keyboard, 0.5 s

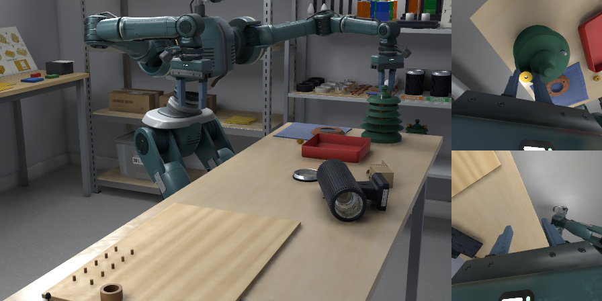R -94 322 1657, 0 100 0, -81 0 59, 61. L 580 381 2211, 1 100 -2, -94 0 -35, 29. Base. Camera 1311, 0 27 96, 100 1 0

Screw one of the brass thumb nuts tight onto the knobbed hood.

L> d1 e62 x14
